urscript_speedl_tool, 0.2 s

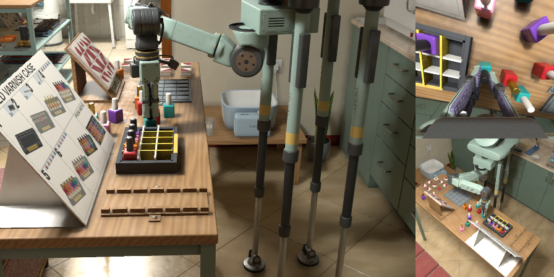R -159 495 1334, 0 100 0, -28 0 96, 15. Base. Camera 562, 0 40 92, 100 -1 0

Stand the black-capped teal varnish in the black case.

speedl(in_tool([0.000, 0.001, -0.064, 0.00, 0.00, 0.00]), a=5)
rq_move(240)
set_base([0.000, 0.000, 0.00])
